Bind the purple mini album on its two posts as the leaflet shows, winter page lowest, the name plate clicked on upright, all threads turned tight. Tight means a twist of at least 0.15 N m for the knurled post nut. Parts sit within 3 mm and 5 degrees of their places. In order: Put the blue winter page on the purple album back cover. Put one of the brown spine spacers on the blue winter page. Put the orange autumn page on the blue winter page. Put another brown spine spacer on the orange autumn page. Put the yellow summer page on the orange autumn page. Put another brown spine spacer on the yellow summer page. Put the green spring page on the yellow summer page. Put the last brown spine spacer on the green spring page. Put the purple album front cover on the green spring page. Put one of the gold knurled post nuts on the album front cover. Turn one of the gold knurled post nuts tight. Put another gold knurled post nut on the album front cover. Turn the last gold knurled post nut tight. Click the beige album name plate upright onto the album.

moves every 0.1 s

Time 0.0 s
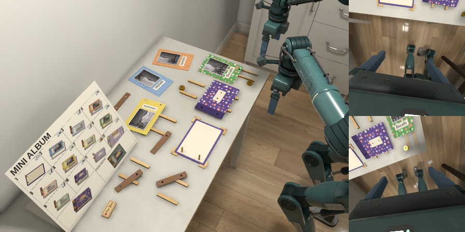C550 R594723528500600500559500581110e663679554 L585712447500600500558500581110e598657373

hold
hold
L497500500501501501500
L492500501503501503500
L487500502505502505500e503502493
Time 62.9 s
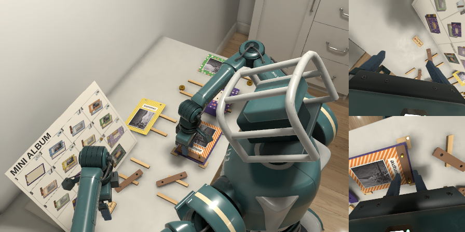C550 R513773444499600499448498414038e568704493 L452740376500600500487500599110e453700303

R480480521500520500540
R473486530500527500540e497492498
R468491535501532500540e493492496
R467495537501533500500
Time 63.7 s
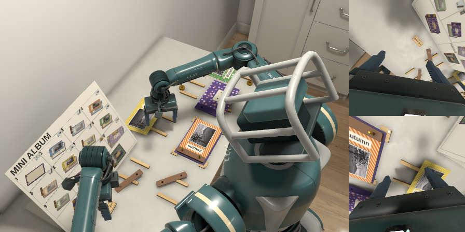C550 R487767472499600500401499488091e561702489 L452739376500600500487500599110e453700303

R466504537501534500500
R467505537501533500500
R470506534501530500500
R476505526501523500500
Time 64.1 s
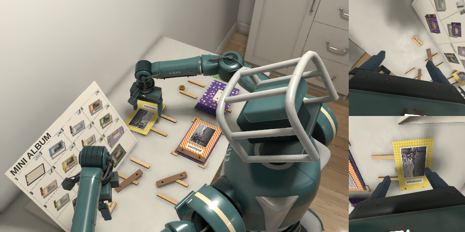C550 R473769487500600500406500534091e549706480 L452740376500600500487500599110e453700303

R484504517501516500500
R492502508501508501500
hold
hold
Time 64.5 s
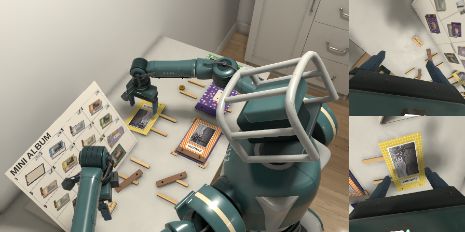C550 R470770490500600500410500544091e544708475 L452740376500600500487500599110e453700303

hold
hold
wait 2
R499508499499500497500
R498516499497500494500
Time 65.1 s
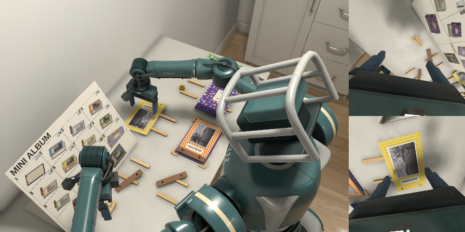C550 R470771490501600500410501544091e543709474 L452739376500600500487500599110e453700303

R498520497497500494500
R499518498498500496500
R501515499499500497500e482514467
R501512499
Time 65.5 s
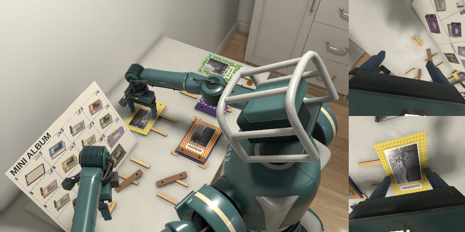C550 R470779489508600496410509543091e533716460 L452739376500600500487500599110e453700303

R501507500
R500503500
hold
R500501500500500500460
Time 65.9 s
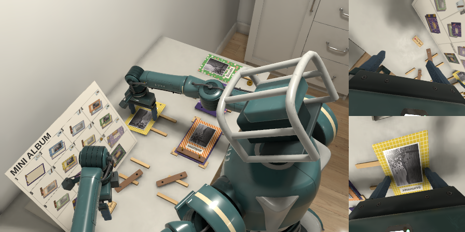C550 R470781489508600496410509544091e533717458 L452740376500600500487500599110e453700303

R500501500500500500460
R501501500500500500460
R500501500500500500460
R500501500500500500490
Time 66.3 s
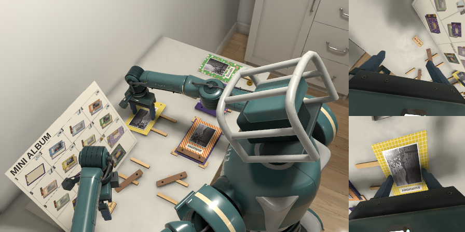C550 R470781489508600496410509544075e533717459 L452740376500600500487500599110e453700303

R500501500500500500490
R500501500500500500490
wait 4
R500495500
R499489500500499500500
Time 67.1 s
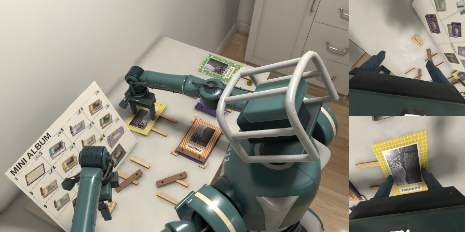C550 R470780489508600496410509543075e533716460 L452740376500600500487500599110e453700302

R501483501500496500500
R504480499500493500500
R509482497500487501500
R516487494499478501500
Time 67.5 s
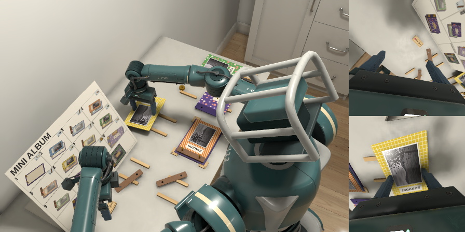C550 R472773488508600498406508533075e539710470 L452740376500600500487500599110e453700302

R521491492499471500500
R523494491499466500500e528491528
R524495490500464501500e528495526
R524496490499463501500e528493522
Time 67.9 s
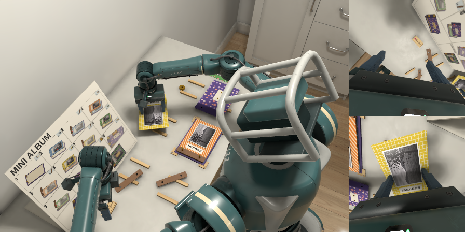C550 R481770485507600501401507487075e552705483 L452740376500600500487500599110e453700302

R524497490499463500500e526494518
R524497489499464500500e525496516
R524498489499464500500e524494514
R523498490499464501500e524495513
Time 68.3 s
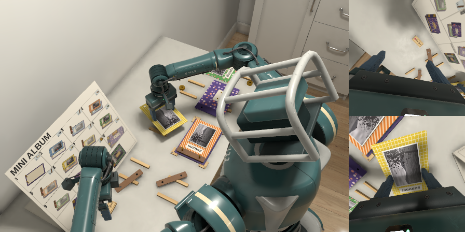C550 R490768481505600503418506443075e562702490 L452740376500600500487500599110e453700302

R523498489499464501500
R524499489499464500500
R524499489499464500500
R524499489499464500500
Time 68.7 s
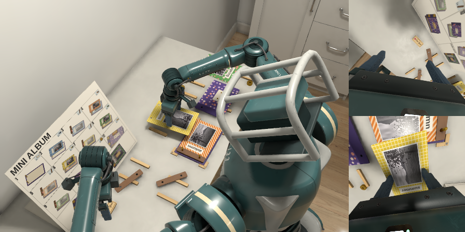C550 R502768476501600504465504406075e572702495 L452740376500600500487500599110e453700302

R524500489499464500500
R524501489499464499500
R524502489498463499500
R524502489498464499500
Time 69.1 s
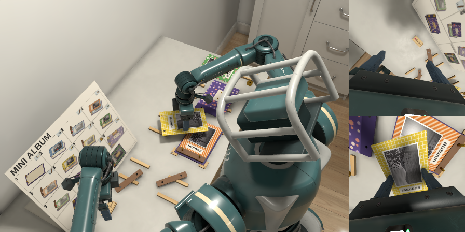C550 R512768472499600503518503402075e581702498 L452740376500600500487500599110e453700302

R524503489499464499500
R524503488499463499500
R523503489499464499500e517499503
R523503489499466499500e515499502
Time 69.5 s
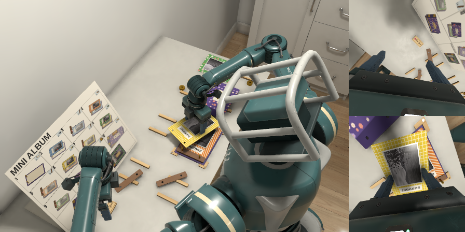C550 R522770467499600501566501425075e589702500 L452740376500600500487500599110e453700302

R520502491499471499500e514499502
R514502493499479499500
R508502496499487500500
hold
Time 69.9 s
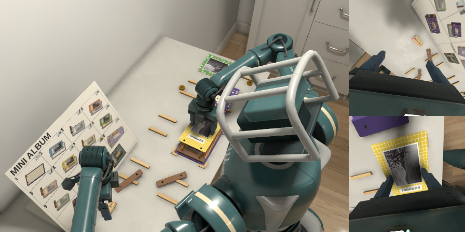C550 R528770464500600500586500449075e593702500 L452739376500600500487500599110e453700302

R501500500500499500500
hold
hold
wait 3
R497502495
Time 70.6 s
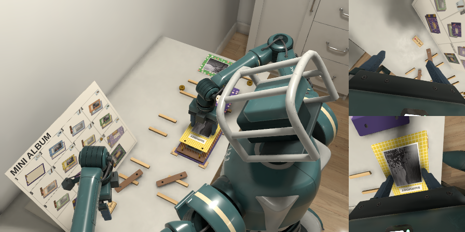C550 R529770464500600500587500451075e593702500 L452740376500600500487500599110e453700302

R495504490
R494506487
R494507489
R496509494
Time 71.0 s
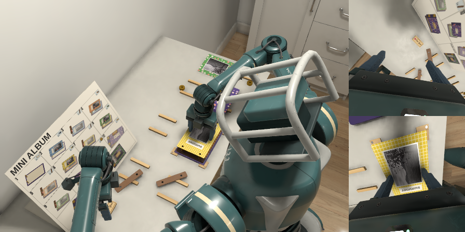C550 R526773459500600500587500451075e588704500 L452740376500600500487500599110e453700302

R499511498
R500512499
R500512500
R500508500
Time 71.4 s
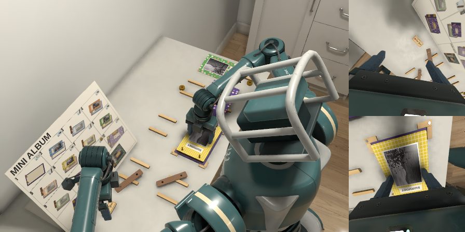C550 R526778459500600500587500451075e587706499 L452740376500600500487500599110e453700302

hold
hold
R500500500500500500510 L500502505500498500460
R500499500500500500509 L501506513500495500460
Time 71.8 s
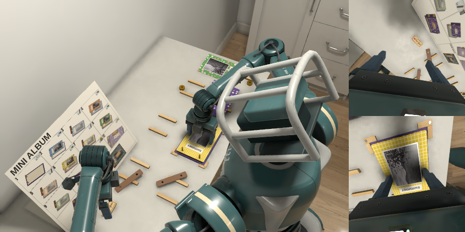C550 R526778459500600500587500451084e587707499 L452740377500600500485500599103e453700303

L502512523500490500460
R500497501 L502517531500487500460
R500490501 L502524535500485500460
R500483500 L502529537500484501460
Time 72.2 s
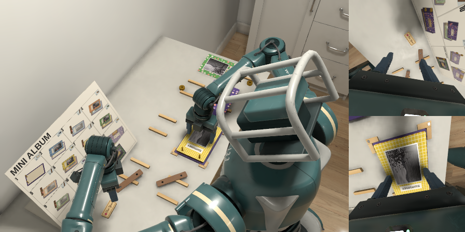C550 R526775459500600500587500451084e587706499 L453749391500600499466501594067e448698314

R500483499 L502534535500485501464
R500486500 L502536533501487501500
R500491500 L502537530501487500500
R500497500 L502535526501489500500e495505529
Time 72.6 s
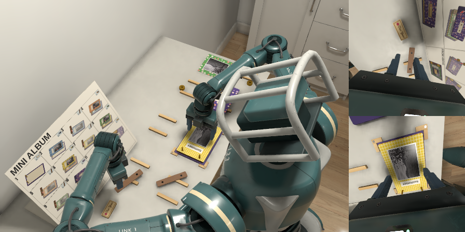C550 R526770459500600500587500451084e588703499 L454762403500600499450501587036e443700329

Re499497500 L501528520501492500500e497505522
L500517513501495501500
L500508506
L500503501500499500500
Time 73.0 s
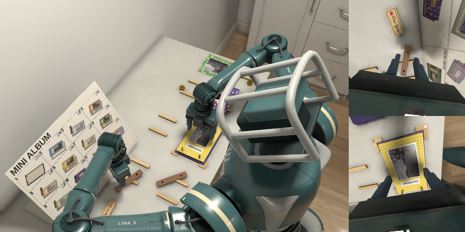C550 R526770459500600500587500451084e588702499 L454770409500600500443500582035e442702336

hold
hold
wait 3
L500504501502499498500
L501510502504498496500
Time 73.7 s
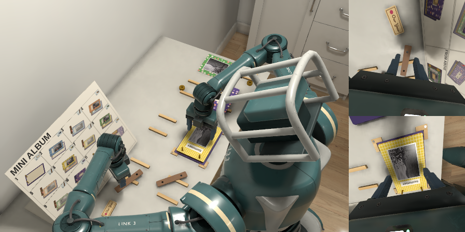C550 R526770459500600500587500451084e588702499 L454771409502600502441500581035e442702335

L501516502506496493500
L501519502507496492500
L501519501505497494500
L501516500502499497500
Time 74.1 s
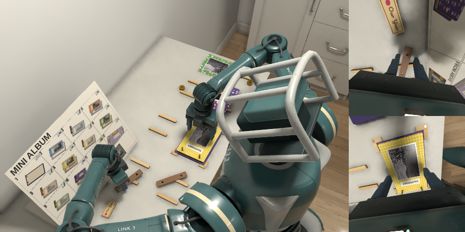C550 R526770459500600500587500451084e588702499 L455779410511599509438500578035e442707332

L501511500501500498500
L500507501
hold
L500501500
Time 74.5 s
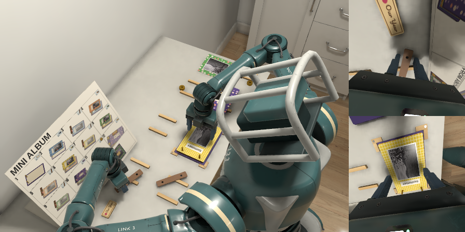C550 R526770459500600500587500451084e588702499 L455782410512599510438500578035e442709332

hold
L500500500500500501465
hold
L500500500500500500500
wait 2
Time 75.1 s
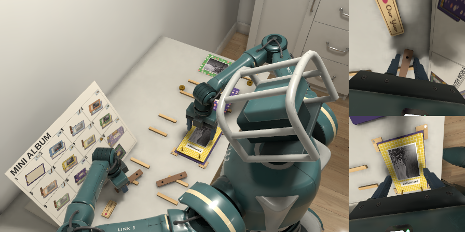C550 R526770459500600500587500451084e588702499 L455782410512599510438499578035e442709332

hold
hold
hold
hold
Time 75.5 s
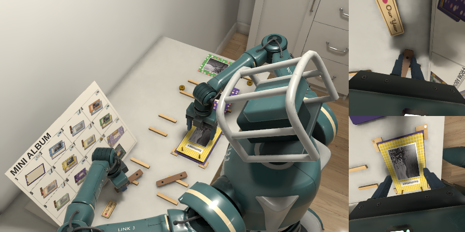C550 R526770459500600500587500451084e588702499 L455782410512599510438499578021e442709332

hold
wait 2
R505496504500502500500 L500494500
R511490508500505500500 L500486500
R520481514500508500500 L503476502500501500500
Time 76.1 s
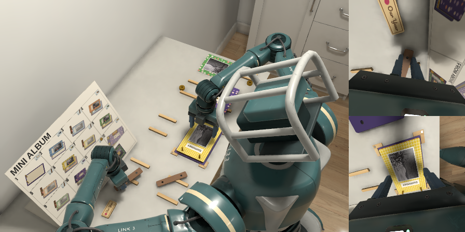C550 R529768461500600500585500447084e591702500 L455778410512599510438499578021e442708331

R527475519500511500500 L508471504499505500500
R532472523500513500500 L518473509499512501500
R534472524500514500500 L529479514499519502500e498489523
R534473525500514499500 L537487519498526503500e498488534
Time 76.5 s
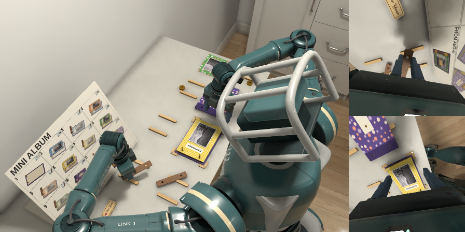C550 R543756471499600500573501432084e610698500 L464767414511599507455499590021e442703336

R535474526500514499500 L542492522498529504500
R538475527500515499500 L545496523499531504500
R540475528500516499500 L545498523500531503500
R541477529500516499500 L546501523500532503500
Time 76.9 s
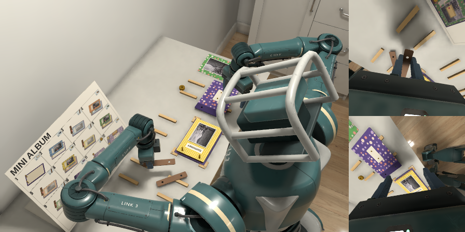C550 R559745482500600500557500418084e630698494 L483766424507600500500500600021e443701356

R538480527500515499500 L545503524500531504500
R529485521500512499500 L544504524501530504500e516497548
R518490513501508500500 L539505521502527503500e518497542
R509496507501504500500 L530505516502521502500
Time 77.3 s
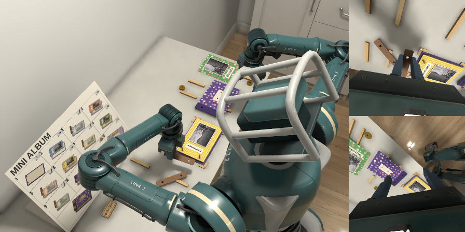C550 R570739490499600500543500410084e643701488 L500768433501600500541500591021e450700376

L519504511501513501500
L509502505500507500500
L503500501500502500500
hold
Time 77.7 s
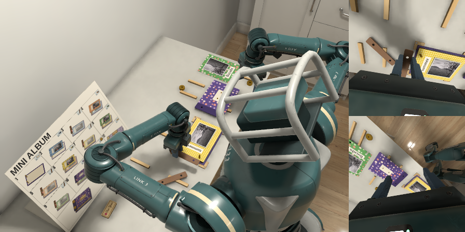C550 R570739490500600500543500410084e643701488 L504769435500600500549500587021e452700382

hold
R500500500
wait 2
L503503505499500500500
L506505510498500501500
L510508516497500502500
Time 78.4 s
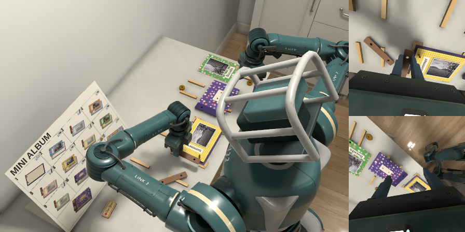C550 R570739490500600500543500410084e643701488 L505770437500600499549501587021e454701385

L512510519497499502500
L511510518497499501500
L508509513498499500500
L504510507499500500500
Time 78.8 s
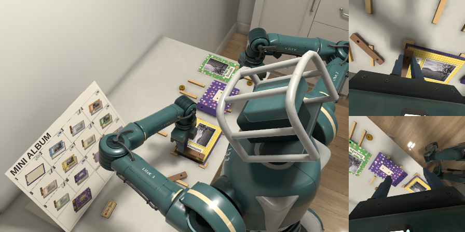C550 R570740490500600500543500410084e643701488 L509774444498600494548506588021e460704393

L502511503
L500511501
L500511500
L500507499
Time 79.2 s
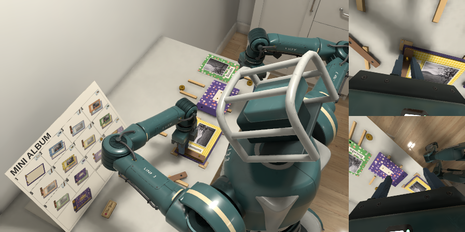C550 R570739490500600500543500410084e643701488 L510778445498600494548506588021e461706395

hold
hold
R499500504500506500507 L500501500499500500510
R498501508500514500500 L500501500499500500509
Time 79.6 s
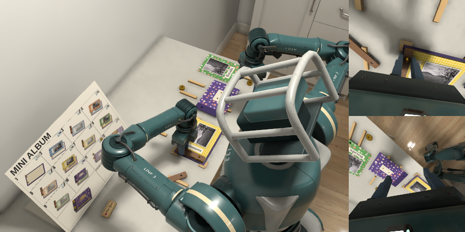C550 R570739491500600500540500408089e643701488 L510779445498600494548506588023e461707395

R496502514500524500500 L500500500
R495502520500533500500 L501497501
R495503523500538500500e494495503 L499487499500498500500
R495503524500540500500 L496478495500495500500
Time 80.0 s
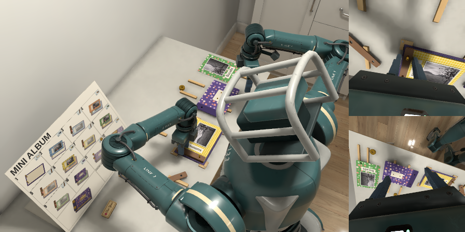C550 R568740498500600500497500400091e641700489 L510776445498600494547507588030e461705394

R495503523500540500500 L488472486501488500500
R494504523500541500500 L480470477501481500500
R494504524501541500500 L474471468501474500500
R494505524501541500500 L470474463500469500500
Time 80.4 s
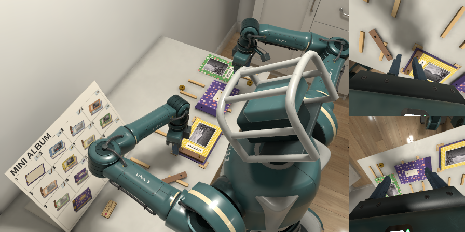C550 R566742507500600500447500415091e637700491 L504766438499600495528505596030e453698383

R494506523500540500500 L469476462500468500500
R494507524500541500500 L468477462500468500500e482484448
R494507524501541500500e488495505 L468479461501468501500
R495508523501541500500 L468480461501468501500
